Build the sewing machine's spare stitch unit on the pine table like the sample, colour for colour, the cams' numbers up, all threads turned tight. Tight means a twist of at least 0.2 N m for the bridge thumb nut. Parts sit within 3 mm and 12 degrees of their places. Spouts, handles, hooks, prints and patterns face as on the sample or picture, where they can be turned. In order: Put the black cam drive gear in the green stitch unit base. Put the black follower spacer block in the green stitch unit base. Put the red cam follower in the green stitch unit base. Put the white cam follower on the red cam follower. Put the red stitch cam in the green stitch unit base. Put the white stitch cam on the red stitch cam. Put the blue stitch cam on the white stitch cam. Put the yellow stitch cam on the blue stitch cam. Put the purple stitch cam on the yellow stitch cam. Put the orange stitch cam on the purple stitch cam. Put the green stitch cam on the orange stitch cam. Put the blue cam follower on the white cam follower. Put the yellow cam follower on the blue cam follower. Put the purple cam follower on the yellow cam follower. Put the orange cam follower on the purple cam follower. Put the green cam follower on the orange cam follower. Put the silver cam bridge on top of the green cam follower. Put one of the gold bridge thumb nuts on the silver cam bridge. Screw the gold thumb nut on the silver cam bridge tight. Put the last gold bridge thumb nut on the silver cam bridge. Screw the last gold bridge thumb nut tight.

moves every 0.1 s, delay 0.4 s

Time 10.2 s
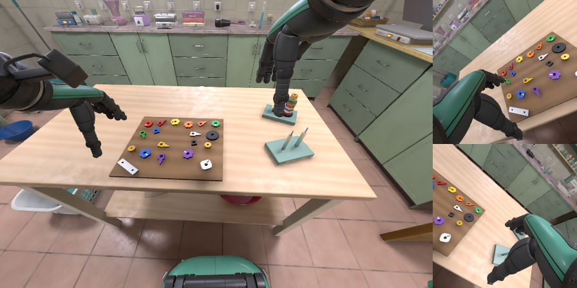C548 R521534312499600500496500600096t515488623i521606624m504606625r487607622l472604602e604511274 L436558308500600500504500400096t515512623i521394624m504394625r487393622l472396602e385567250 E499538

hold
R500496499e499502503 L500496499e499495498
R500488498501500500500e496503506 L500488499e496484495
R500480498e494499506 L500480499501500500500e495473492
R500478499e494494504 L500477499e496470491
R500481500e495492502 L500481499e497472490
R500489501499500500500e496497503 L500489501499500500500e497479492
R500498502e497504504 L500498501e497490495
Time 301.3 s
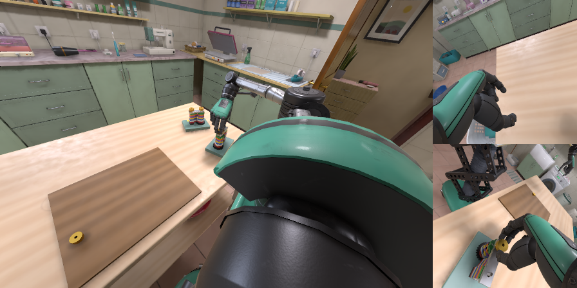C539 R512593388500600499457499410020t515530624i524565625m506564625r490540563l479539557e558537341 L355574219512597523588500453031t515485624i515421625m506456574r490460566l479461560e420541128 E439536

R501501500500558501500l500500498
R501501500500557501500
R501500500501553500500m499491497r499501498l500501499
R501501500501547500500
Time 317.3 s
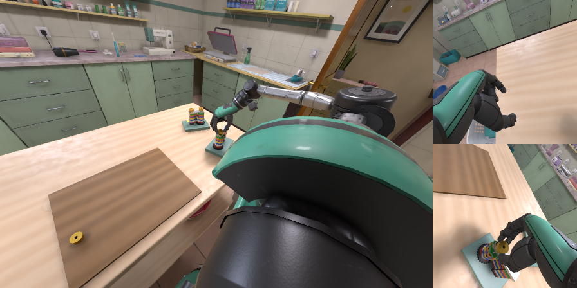C539 R511594388500600499400500494020t508527623i525560625m505564626r490543556l478542551e580529324 L354574219512597523588500453031t515485624i515421625m506456574r490460566l479461560e420541128 E439536

Rt504498501i499508500r500499505l501497504
Rt503501501i499502500r500500503l501499504
Rt502501500r500500502l500499504
Ri500499500m501500500r500500502
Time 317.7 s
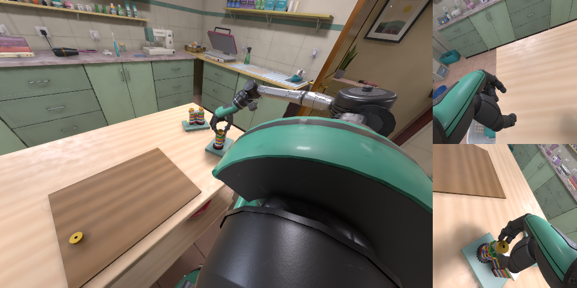C539 R512594388500600499400500494029t510523624i525565625m504568626r490542556l478541552e580529324 L354574219512597523588500453031t515485624i515421625m506456574r490460566l479461560e420541128 E439536

Rr500500502l500500502
Rr500500502l501500502
Rr500500502
Rr500500502
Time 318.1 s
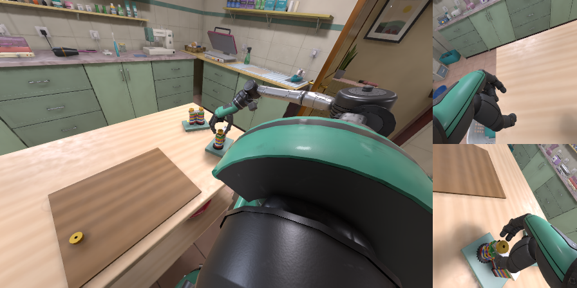C539 R512594388500600499400500494037t514521625i524573625m506572626r490541562l479539557e580529324 L354574219512597523588500453031t515485624i515421625m506456574r490460566l479461560e420541128 E439536

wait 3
R495489496500501500500
R489480490500502500500t500499500i500501500m500501500
R477487477500504500500
R466500466500507500500
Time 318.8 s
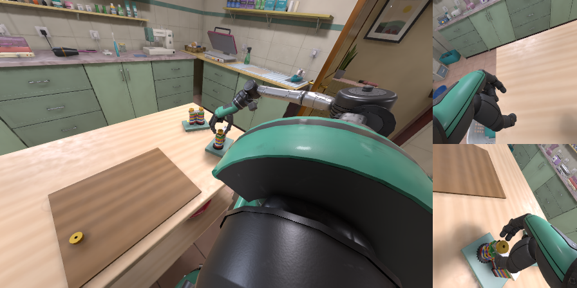C539 R512594388500600499400500494037t515521624i524573625m507572626r490541566l479539560e580529324 L354574219512597523588500453031t515485624i515421625m506456574r490460566l479461560e420541128 E439536

R459507460500508500500
R457509458500508500500
R456510457500508501500
R456510456500509501500
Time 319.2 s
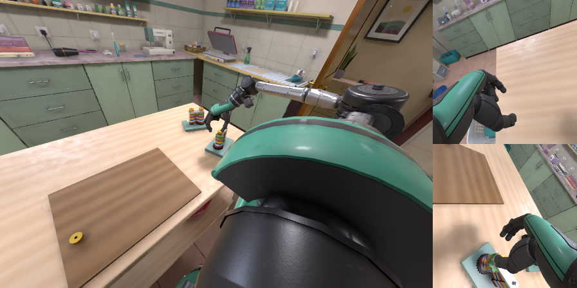C539 R504589381500600499400500499038t514520624i524573625m507573626r490541566l479539560e582527322 L354574219512597523588500453031t515485624i515421625m506456574r490460566l479461560e420541128 E439536

R456510456500509500500
R456510457500509500500e482500519
R456510457499509501500e479512523
R456509458500509501500e475523527
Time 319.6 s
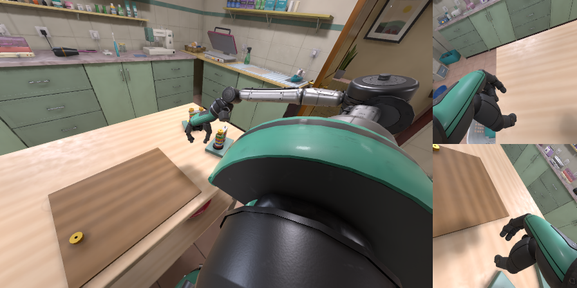C539 R487594362501600500401501511038t514520624i524573625m507573626r490541566l479539560e581522322 L354574219512597523588500453031t515485624i515421625m506456574r490460566l479461560e420541128 E439536

R457510458500509501500
R456509458500509501500
R457510457500509500500
R457510456501509500500
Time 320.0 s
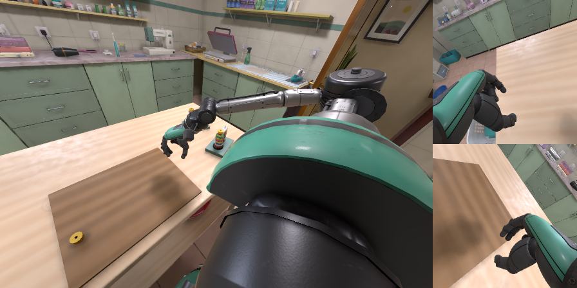C539 R468598343501600499403501524038t514520624i524573625m507573626r490541566l479539560e573522329 L354574219512597523588500453031t515485624i515421625m506456574r490460566l479461560e420541128 E439536

R461510454501509501500
R464509451500509501500
R467510448500508500500e432544498
R468510447501508500500e430540489
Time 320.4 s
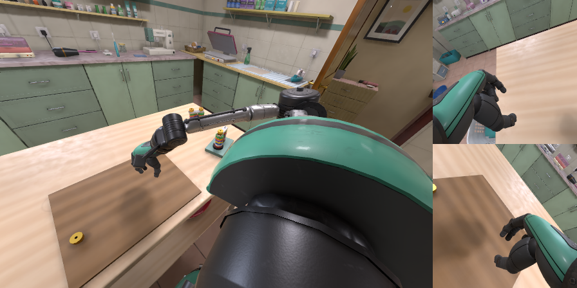C539 R450603324501600499407501536038t514520624i524573625m507573626r490541566l479539560e556538342 L354574219512597523588500453031t515485624i515421625m506456574r490460566l479461560e420541128 E439536

R468509450501508500500e433535481
R470509452500507500500e439529476
R475508460500506500500
R481505469500505500500
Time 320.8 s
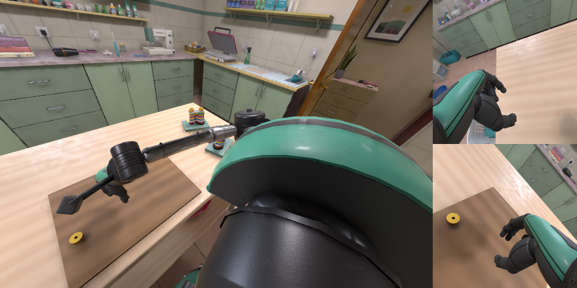C539 R435607303500600499412500548038t514520624i524573625m507573626r490541566l479539560e529558344 L354574219512597523588500453031t515485624i515421625m506456574r490460566l479461560e420540128 E439536

R490502483
hold
R501500500500500501500
hold
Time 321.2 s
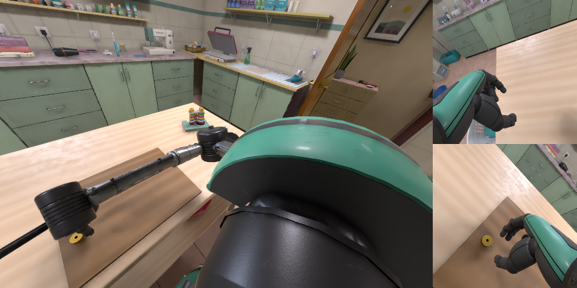C539 R424610284500600500418501557038t514520624i524573625m507573626r490541566l479539560e504571335 L354574219512597523588500453031t515485624i515421625m506456574r490460566l479461560e420541128 E439536

hold
R495506499
R492512498500499500500
R494515498
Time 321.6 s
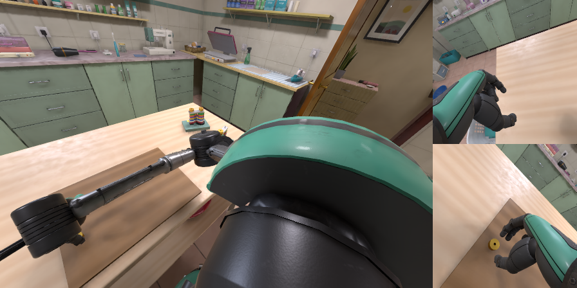C539 R422611282500600500419500558038t514520624i524573625m507573626r490541566l479539560e499573331 L354574219512597523588500453031t515485624i515421625m506456574r490460566l479461560e420541128 E439536

R497514499
R499510500
R500506500
R500503500
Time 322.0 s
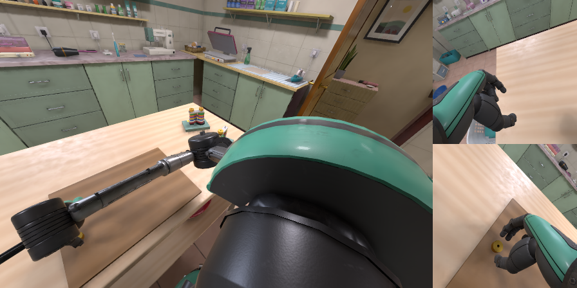C539 R420614281500600500418500558038t514520624i524573625m507573626r490541566l479539560e498574331 L354574219512597523588500453031t515485624i515421625m506456574r490460566l479461560e420541128 E439536

hold
hold
Rt501503500i500497500m500496500
Rt501505500i500495500m500494500
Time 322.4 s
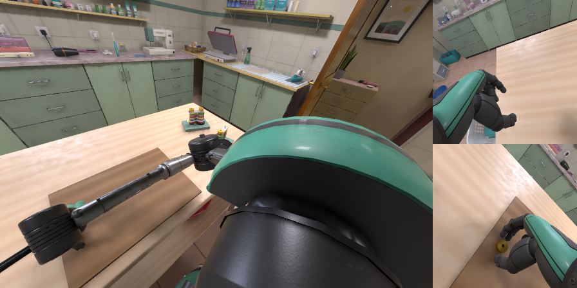C539 R419618281500600500418500558038t514520624i524573625m507573626r490541566l479539560e499576330 L354574219512597523588500453031t515485624i515421625m506456574r490460566l479461560e420541128 E439536

Ri500495500m500494500
Rt500504500i500495500m500494499
Rt500504500i500495500m500494499
Ri500495500m500494500
Rt500504500i500495500m500495500
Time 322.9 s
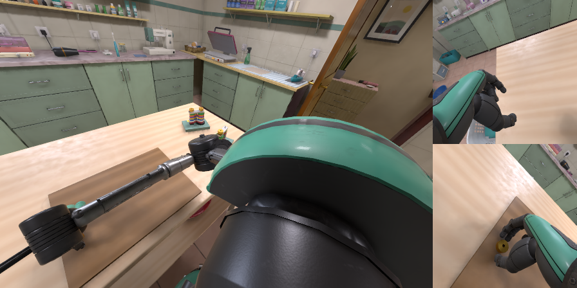C539 R419618281500600500418500558033t515523624i524571625m507570626r490541566l479539560e499576330 L354574219512597523588500453031t515485624i515421625m506456574r490460566l479461560e420541128 E439536

Rt500499500i500495500m500501500
Ri500494500
Rt500505499i499498499m500496499
Rt501513497i499497498m499493498r500500498l500500498
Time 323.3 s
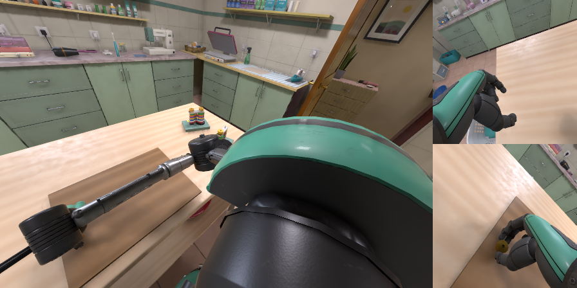C539 R419618281500600500418500558023t515527624i524565625m507564625r490541566l479539560e499576330 L354574219512597523588500453031t515485624i515421625m506456574r490460566l479461560e420541128 E439536

Rt501514497r500500497
Rt501514497i499495499m500494498l501500497
Rr500500497
Ri499494498r500500497l501501497
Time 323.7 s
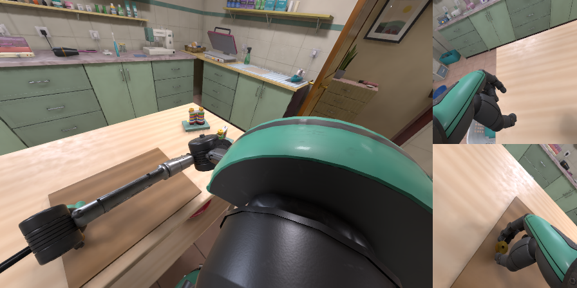C539 R419618281500600500418500558022t515525625i524561626m507563625r490541566l479539560e499576330 L354574219512597523588500453031t515485624i515421625m506456574r490460566l479461560e420541128 E439536

Ri499493498m499493497
Rt501513497r500500497l500500498
R501498501t501514496i499494498l500500498
R503487504500499500500r500501497l500500498
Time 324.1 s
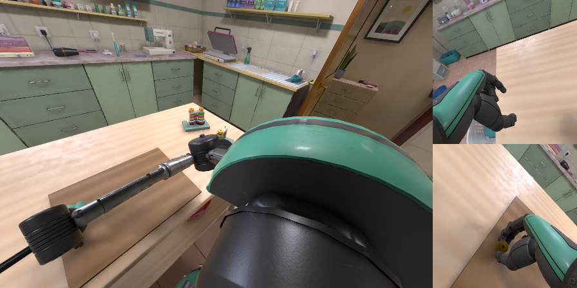C539 R419618281500600500418500558020t515528624i524562626m507562626r490541563l479539557e499576330 L354574219512597523588500453031t515485624i515421625m506456574r490460566l479461560e420541128 E439536

R507476509500497500500e506486512
R518477524500493500500r499501498l500501498
R529483539500488500500t501514496i499493498m500492497
R536487548499485499500t501516496i499492498r499501499
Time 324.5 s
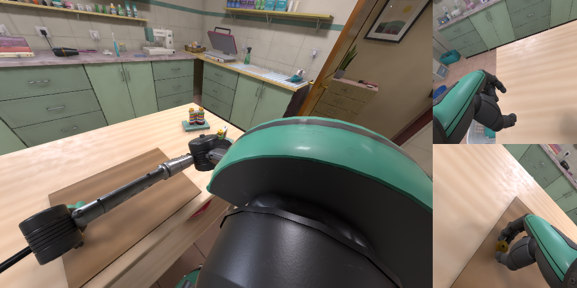C539 R419618281500600500418500558019t515527624i524561626m506562625r491541559l479539554e499576330 L354574219512597523588500453031t515485624i515421625m506456574r490460566l479461560e420541128 E439536

R538487550499485499500t501517495i498492497m500491496l500501499
R538487550500485500500r500501499
R538488549500485500500r500501499
R540488549500485500500
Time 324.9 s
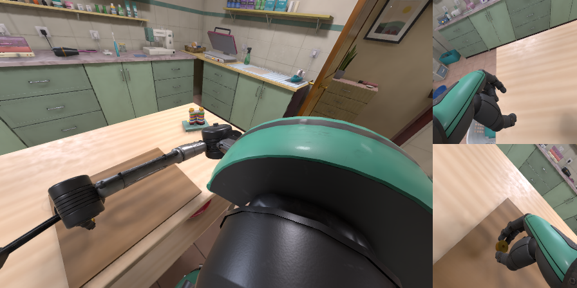C539 R426610291500600500413500549019t515528624i524562625m506562625r490542557l479541552e511568339 L354574219512597523588500453031t515485624i515421625m506456574r490460566l479461560e420541128 E439536

R541488548500484500500
R542488548500484499500
R542488548499485499500e543462475
R541487548499485500500e535471475
